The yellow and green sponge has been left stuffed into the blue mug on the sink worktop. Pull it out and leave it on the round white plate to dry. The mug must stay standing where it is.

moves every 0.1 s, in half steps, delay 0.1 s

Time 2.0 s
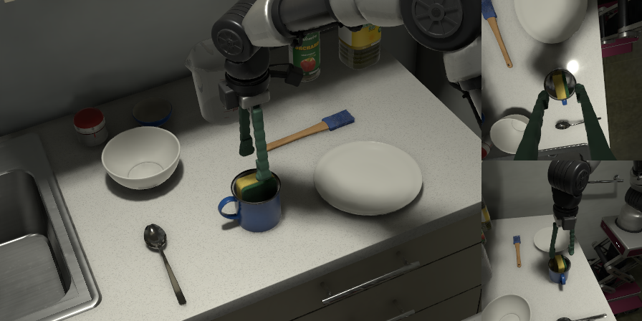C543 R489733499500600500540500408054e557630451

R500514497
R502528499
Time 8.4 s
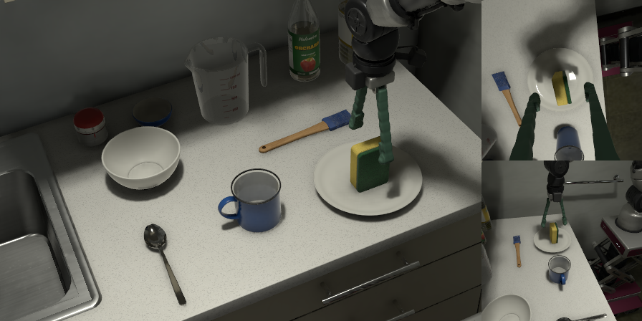C543 R539737516500600500540500408096e580622449

R502412496
R503414497
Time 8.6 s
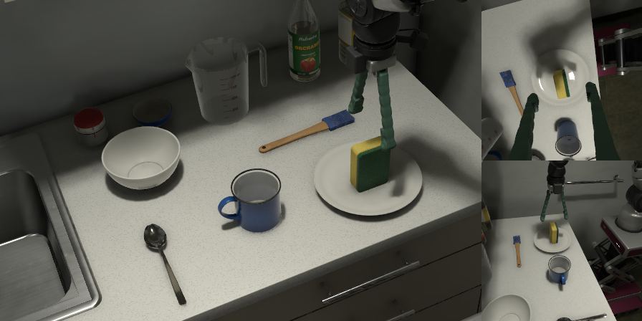C543 R539727515500600500540500408096e582620445

R502434499
R500456497
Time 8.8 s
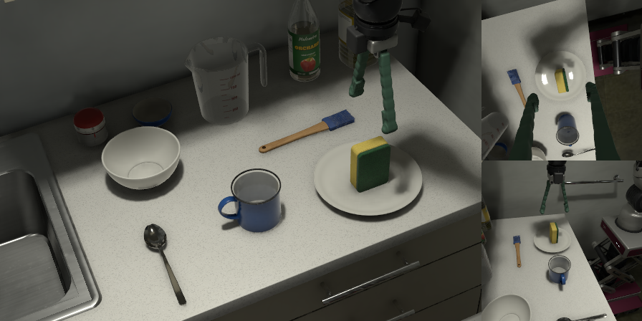C543 R540720516500600500540500408096e583619442

R500478497
hold
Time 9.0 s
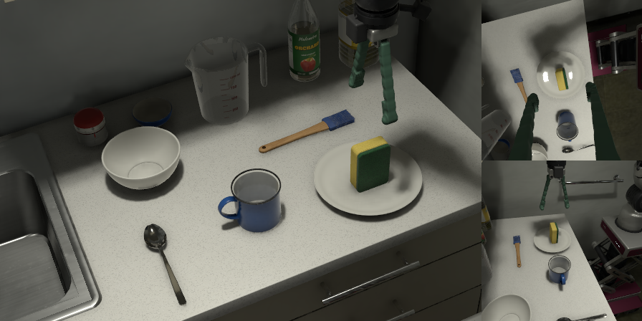C543 R539717516500600500540500408096e583619441

hold
hold
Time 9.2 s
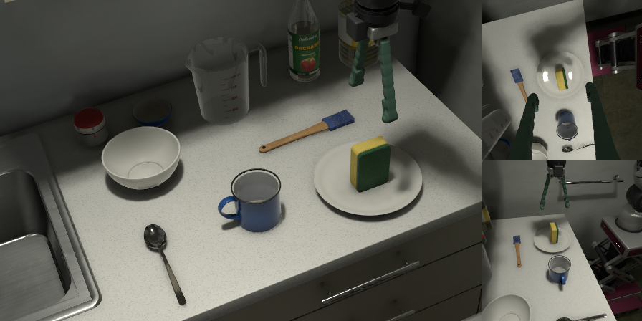C543 R539717516500600500540500408096e583619441

hold
hold
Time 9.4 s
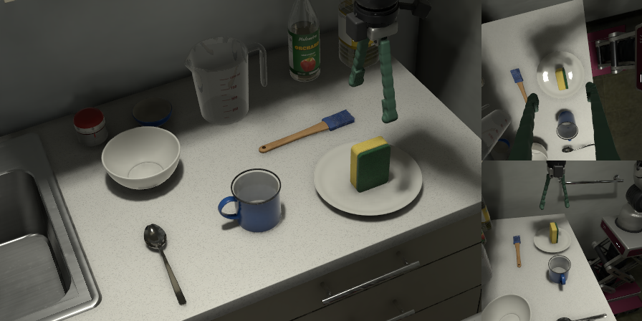C543 R539717516500600500540500408096e583619441

hold
hold
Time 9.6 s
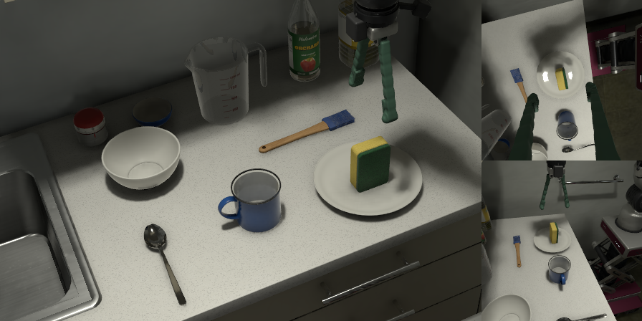C543 R539717516500600500540500408096e583619441

hold
hold
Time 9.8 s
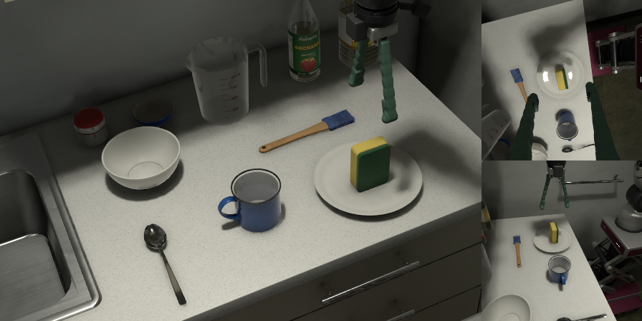C543 R539717516500600500540500408096e583619441

hold
hold
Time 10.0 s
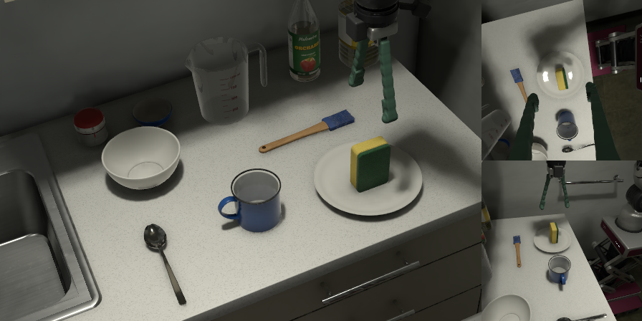C543 R539717516500600500540500408096e583619441

done
